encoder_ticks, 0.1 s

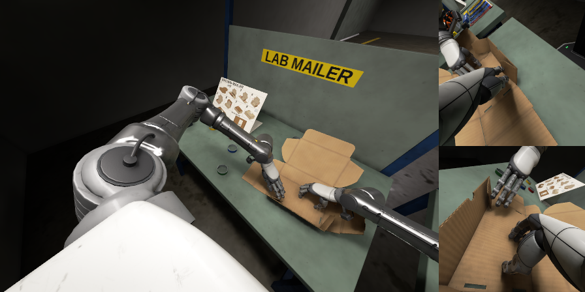R joints 63 38 -87 86 89 -31 -27, 631 -52 869, 0 1 -100, 18 98 1, 56, tips 13 16 134, 25 87 136, 7 87 135, -11 87 131. L joints 65 52 -93 106 83 -42 -29, 550 168 893, 1 24 -97, 4 97 24, 39, tips 31 -105 101, 28 -156 104, 4 -166 110, -19 -155 108. Torso joints 866. Base. Camera 111 55 1567, 51 48 -72, 69 -73 0
2759,2475,1056,3026,3065,1701,1739,56,13,16,134,25,87,136,7,87,135,-11,87,131,2789,2643,991,3250,2996,1572,1721,39,31,-105,101,28,-156,104,4,-166,110,-19,-155,108,866,0,0,2048

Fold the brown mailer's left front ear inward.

2751,2465,1055,3007,3073,1701,1721,53,14,21,134,25,90,136,6,89,136,-11,87,131,2786,2637,989,3249,2990,1572,1723,40,30,-105,101,29,-158,101,5,-165,110,-19,-158,104,865,0,0,2048
